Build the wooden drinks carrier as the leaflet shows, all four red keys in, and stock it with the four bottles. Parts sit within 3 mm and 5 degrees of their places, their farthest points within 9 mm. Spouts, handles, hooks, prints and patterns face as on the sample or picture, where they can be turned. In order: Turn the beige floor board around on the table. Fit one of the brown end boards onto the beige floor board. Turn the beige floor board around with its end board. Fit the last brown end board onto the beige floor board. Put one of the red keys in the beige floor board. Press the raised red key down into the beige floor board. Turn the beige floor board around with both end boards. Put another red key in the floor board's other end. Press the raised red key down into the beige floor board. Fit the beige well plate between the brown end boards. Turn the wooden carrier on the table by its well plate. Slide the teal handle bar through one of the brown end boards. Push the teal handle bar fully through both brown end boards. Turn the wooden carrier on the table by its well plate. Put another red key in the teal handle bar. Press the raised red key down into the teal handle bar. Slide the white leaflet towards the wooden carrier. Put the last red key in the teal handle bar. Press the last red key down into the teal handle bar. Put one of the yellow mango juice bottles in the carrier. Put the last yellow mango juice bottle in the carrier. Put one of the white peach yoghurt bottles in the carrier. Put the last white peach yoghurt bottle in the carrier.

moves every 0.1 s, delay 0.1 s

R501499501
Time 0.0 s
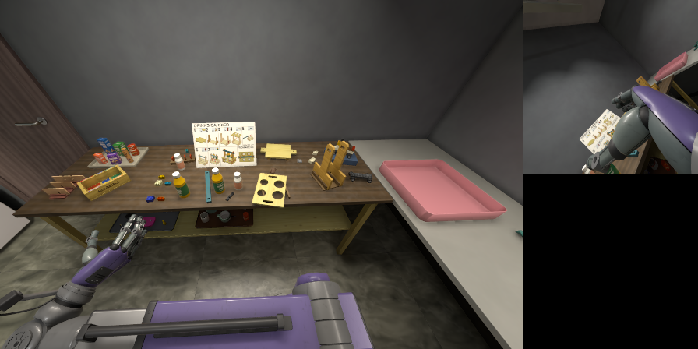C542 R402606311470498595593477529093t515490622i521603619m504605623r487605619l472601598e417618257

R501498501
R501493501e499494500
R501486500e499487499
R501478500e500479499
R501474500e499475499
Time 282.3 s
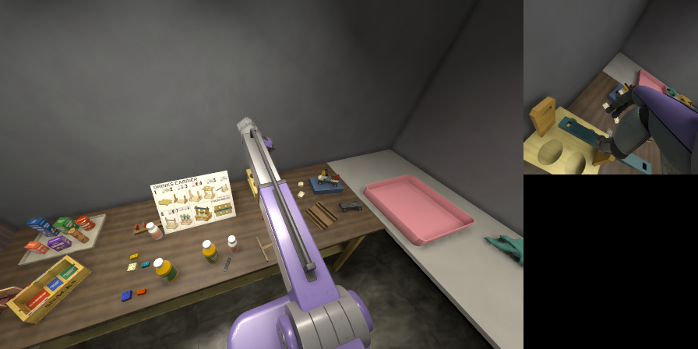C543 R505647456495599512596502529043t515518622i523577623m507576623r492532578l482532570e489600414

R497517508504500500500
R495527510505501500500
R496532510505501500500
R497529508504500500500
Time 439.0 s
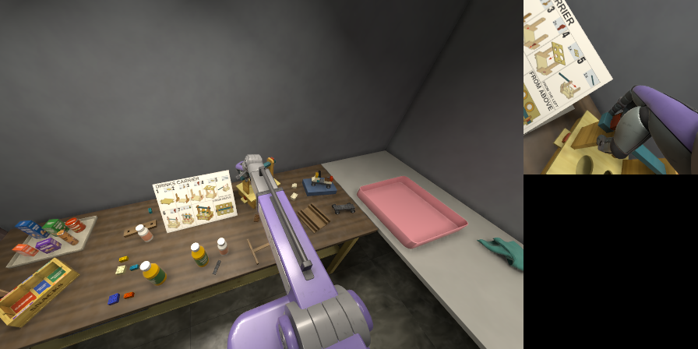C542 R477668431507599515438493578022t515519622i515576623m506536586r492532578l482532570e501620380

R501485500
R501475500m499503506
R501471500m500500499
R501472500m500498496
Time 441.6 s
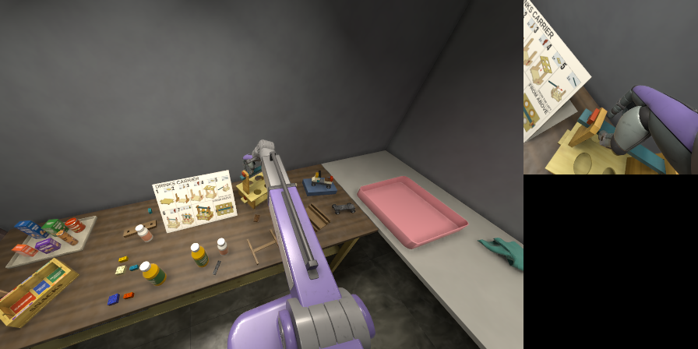C542 R484662436493600495437500578011t515527622i516569623m506537587r492532578l482532570e512614395

R497500496t500501500i500501500m499500500
R498499496t500497501i500501500m500501500l500500501
R498499497
R498499498
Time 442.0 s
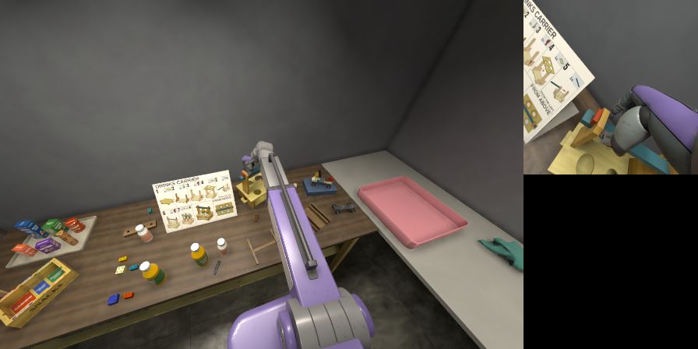C542 R482663435493600495438500578008t515529622i516569623m506536587r492532578l482532570e511614394

hold
R501499499t500499500
hold
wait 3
R503493501
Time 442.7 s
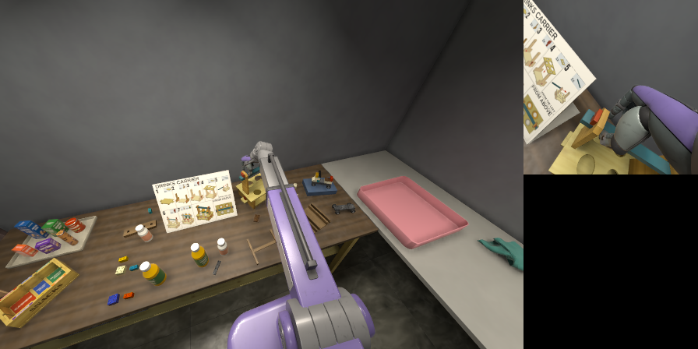C542 R482663435493600495438500578010t515527622i516568623m506537586r492532578l482532570e510614393

R504486502
R505477502
R503471501
R502470501
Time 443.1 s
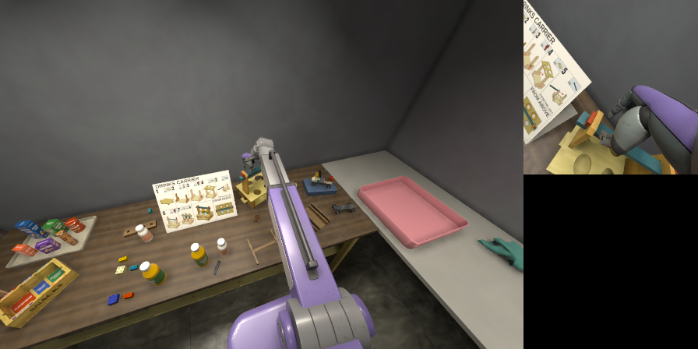C542 R483657436493600495438500578010t515527622i516568623m506537586r492532578l482532570e511610394

R502476500
R501486500
R501494499
hold
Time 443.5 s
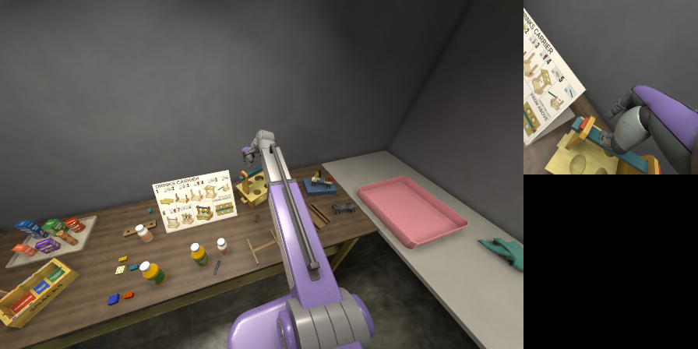C542 R483649436493600495438500578010t515527622i516568623m506537586r492532578l482532570e511603395

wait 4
Rt500499500i500502500m500500501
Rt500491501i501511500m499505508
Rt500478502i503523499m498520527
Rt500470501i505528498m498549535
Rt500472499i505525496m501556526
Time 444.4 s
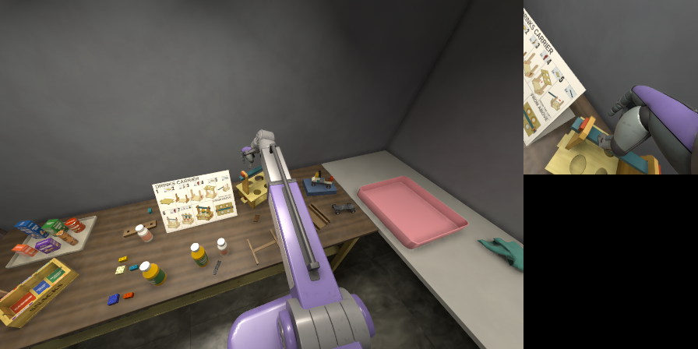C542 R483649436493600495438500578027t515519623i517579623m505542597r492532578l482532570e511603395

Rt500482498i506514497m502545511
Rm502526500
Rm501512499
hold
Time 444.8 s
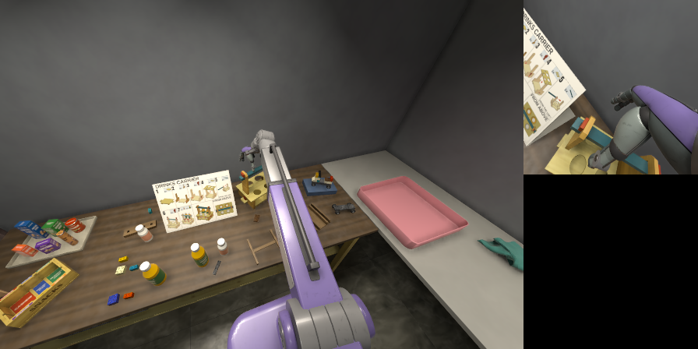C542 R483649436493600495438500578093t515491623i523603619m506600624r492532578l482532570e511603395

R496499494t500503500i500497501m500495500
R489499485501499499500t501507500i500494502m500491500
R479499473502498498500t501510500i500491503m500488500
R471499463503497497500t500510500i500490503m500489500
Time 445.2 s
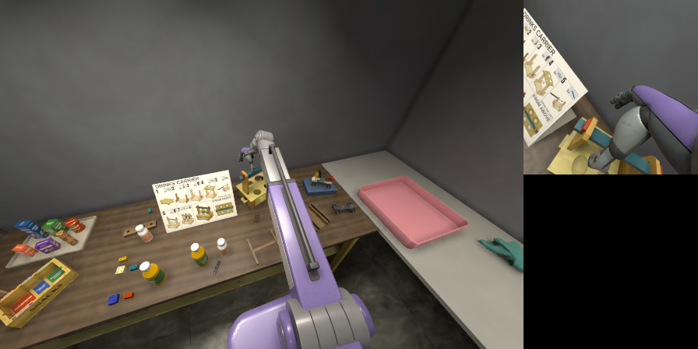C542 R481649434494600495437500578092t515493622i524600620m506600623r492532578l482532570e510603392

R466499456504497497500t500510500i500489502m500489500
R464500454503497497500t500510500i500489501m500489500
R464501454503497498500t500510500i500494501m500495500
R464502454503497498500t500508500i500495500m500495500
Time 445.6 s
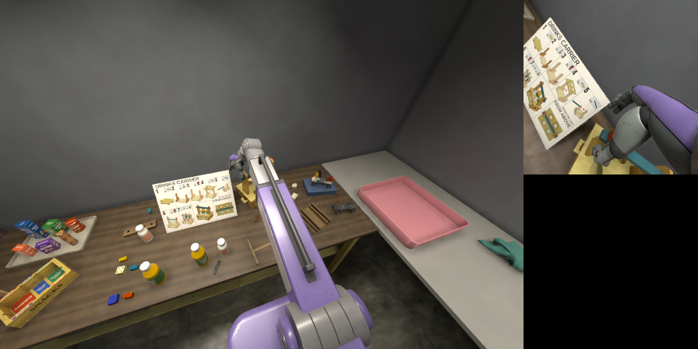C542 R469649418498600500434499575066t515506622i524587623m506586623r492532578l482532570e499603376

R464503454503497497500t500501500i500499500m500498500
R463504454503496497500t500508499i499493500m500492499r500499497l501500498
R464505454503496497500t500497500i500502500m500499500r499500500l500501500
R465506454503497498500t500500499i500499500
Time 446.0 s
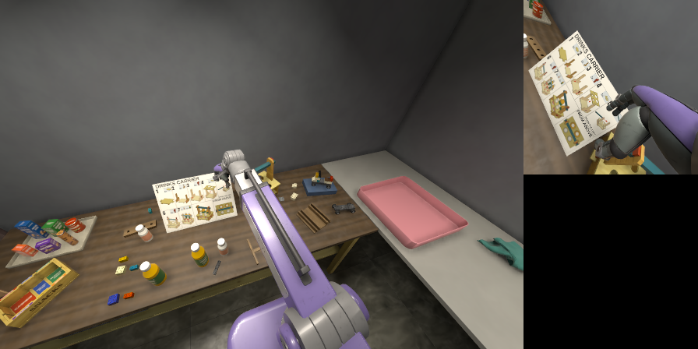C542 R454650401502600504431499572054t515513622i524582623m506581623r492532578l482532570e486604359

R464506454503497498500t500503500i500501500m500499500l500500501
R464507455503497497500t501518497i499493500m500492498r500499496l501499498
R464507456503496497500t500501500i500501500m500501500r500499500l501500501
R463508456503496497500t500499500m500502500
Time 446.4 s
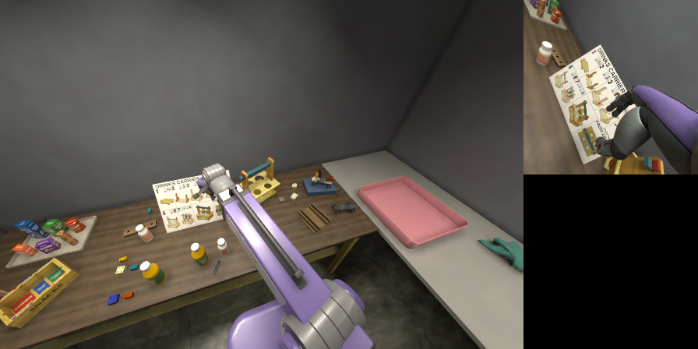C542 R439653383506599509428498570045t516519622i523580623m506577622r491532578l482532570e475607343

R462509456503497498500t499491501i501503499m500506501r500500501
R462510456503497498500
R464510456503497498500
R466511455503496497500
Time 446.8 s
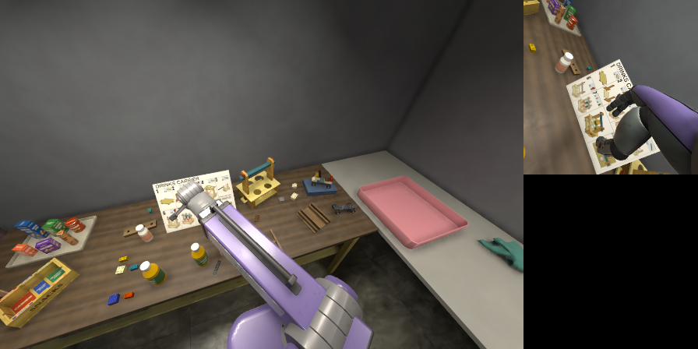C542 R424657367510599514425498566051t515516622i524582623m506581623r491531578l482532570e462610328

R467512454503497497500t500499500
R467513454502497497500
R466514455503497498500
R466514457503496498500
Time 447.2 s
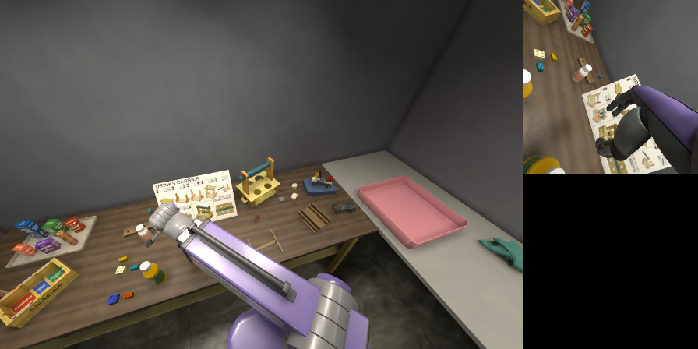C542 R411662349514597519422498563052t515514622i524581622m506581623r491531578l482532570e450614313

R465515457503496497500
R465515457502497497500
R466517457502497497500
R467517458503497498500
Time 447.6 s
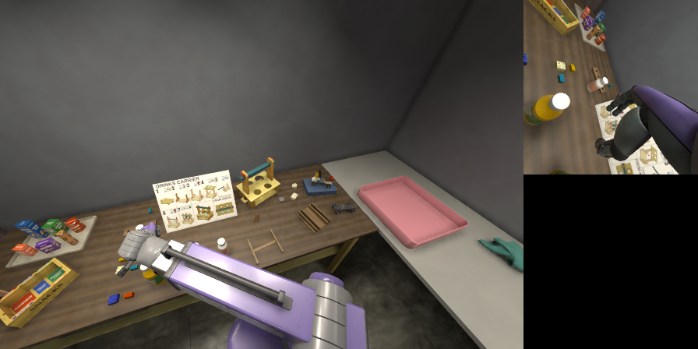C542 R397668332517596524420499559052t515514622i524581622m506581623r491531578l482532570e437619299

R472515464503497498500
R478511473502497499500
R487507484
R495503492500499500500
